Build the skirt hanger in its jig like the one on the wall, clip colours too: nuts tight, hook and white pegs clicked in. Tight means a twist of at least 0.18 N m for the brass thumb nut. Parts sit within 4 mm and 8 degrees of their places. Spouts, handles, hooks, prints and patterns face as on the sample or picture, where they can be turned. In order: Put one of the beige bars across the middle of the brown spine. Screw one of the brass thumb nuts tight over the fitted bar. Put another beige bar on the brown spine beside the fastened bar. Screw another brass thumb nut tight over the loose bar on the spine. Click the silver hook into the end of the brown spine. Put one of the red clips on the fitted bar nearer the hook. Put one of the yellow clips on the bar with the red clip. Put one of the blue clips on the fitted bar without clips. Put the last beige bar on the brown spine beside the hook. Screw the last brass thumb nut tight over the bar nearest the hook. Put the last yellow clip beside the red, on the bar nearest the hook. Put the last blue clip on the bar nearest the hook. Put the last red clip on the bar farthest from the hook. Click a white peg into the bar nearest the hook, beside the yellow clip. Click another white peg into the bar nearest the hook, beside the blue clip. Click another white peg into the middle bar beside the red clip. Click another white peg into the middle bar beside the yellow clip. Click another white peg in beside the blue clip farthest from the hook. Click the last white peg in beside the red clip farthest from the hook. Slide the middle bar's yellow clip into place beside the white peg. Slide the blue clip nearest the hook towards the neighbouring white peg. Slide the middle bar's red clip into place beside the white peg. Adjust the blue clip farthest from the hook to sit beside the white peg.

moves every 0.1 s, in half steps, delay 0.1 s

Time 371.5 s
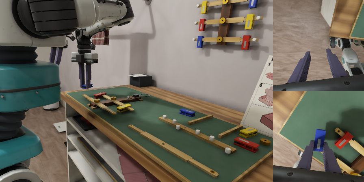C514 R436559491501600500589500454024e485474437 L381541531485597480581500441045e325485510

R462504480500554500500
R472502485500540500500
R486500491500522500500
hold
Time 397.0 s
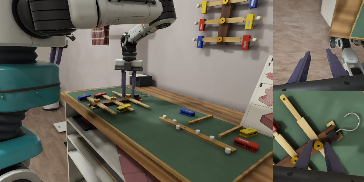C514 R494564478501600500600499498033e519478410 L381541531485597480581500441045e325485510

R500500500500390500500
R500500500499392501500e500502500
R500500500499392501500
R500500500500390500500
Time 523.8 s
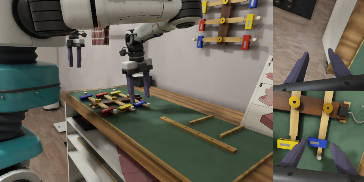C514 R508563457513599510579484559071e531480384 L404541560501600500591500458054e343485517

R500522500
R500508500
hold
hold
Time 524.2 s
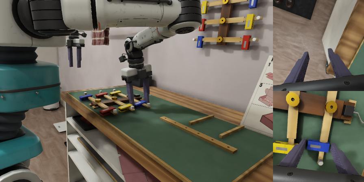C514 R508568457513599510579484559071e531482385 L404541560501600500591500458054e343485517

hold
R500500500499502499485
hold
R500500500500500500500
hold
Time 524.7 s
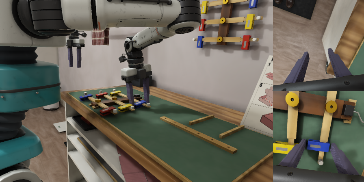C514 R508568457513599509579484558071e531482386 L404542560500600500591500458054e343485517

hold
hold
R500500500499500501500
R500500500494500508496
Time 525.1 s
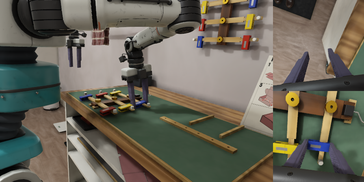C514 R508568457513599509579484559058e531482385 L404541560501600500591500458054e343485517

R500500500491500514500
R503500494493500512500
R506500489496500507500
R509500486
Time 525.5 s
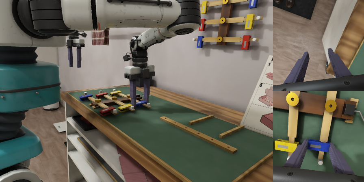C514 R508568456504600504580494559058e531483386 L404542561501600500591500458054e343485517

R509500489
hold
hold
R500500500500500500514
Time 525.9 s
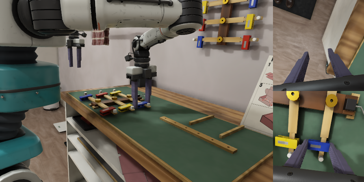C514 R509568454504600503580495559058e531483383 L404541560501600500591500458054e343485517

hold
hold
hold
hold
R497482503
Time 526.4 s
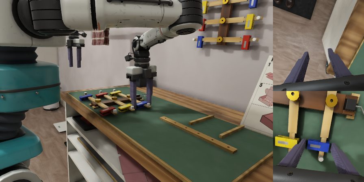C514 R510568454504600503580495559072e531483383 L404541560500600500591500458054e343485517

R491458505
R465448521e489466529
R435450544502500496500e480466560
R413468559503500494500e469480584
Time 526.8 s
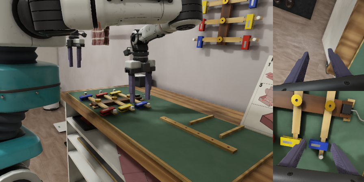C514 R506561456504600503580495559072e531479386 L404541560500600500591500458054e343485517

R403492566502500496500e460492595
R401504567503500497500
R400506569504500496500
R399506567504500496500
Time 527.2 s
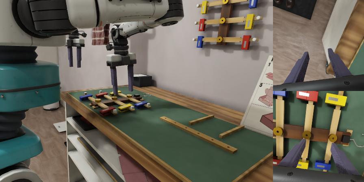C514 R485557470508600505580491559072e522476406 L404541561500600500591500458054e343485517

R400506566504500496500
R417506555
R438504542504500499500
R465502524
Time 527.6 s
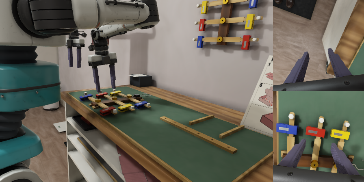C514 R464559484511599507580487559072e506478424 L403542561500600500591500458054e343485517

R487500509
hold
hold
hold
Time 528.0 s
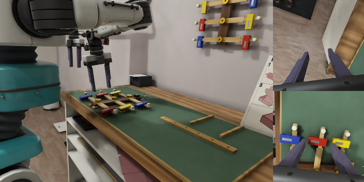C514 R460559487511599508580486558072e502478428 L404541560500600500591500458054e343485517

hold
R501522501501500499500
R501542501503500494500
R500544500
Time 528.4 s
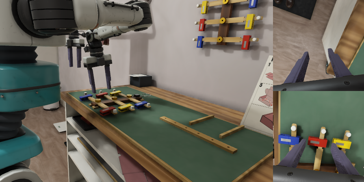C514 R460562487512599509580485558072e502479428 L404541560501600500591500458054e343485517

R501536499
R500522500
hold
hold
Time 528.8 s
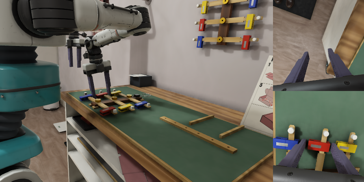C514 R460568487514599510580483558072e501483429 L404541560501600500591500458054e343485517

hold
R500502500500502500484
hold
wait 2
R500500500
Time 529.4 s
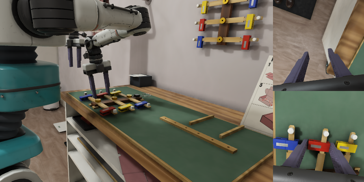C514 R460569487514599509580483558059e501483429 L404542560500600500591500458054e343485517

hold
R500500500500500503496
R500500500494500508500
R500498500491500514500
R497498503493500512500
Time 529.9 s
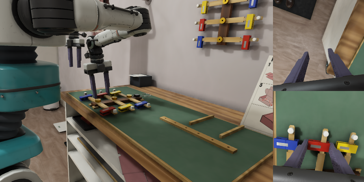C514 R460568487509599506581489558058e502484428 L404541560501600500591500458054e343485517

R496498507494500508500
hold
hold
hold
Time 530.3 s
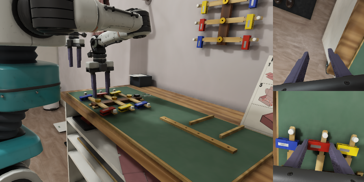C514 R459568488504600503581495558058e502485428 L404542561501600500591500458054e343485517

hold
hold
hold
R503500500
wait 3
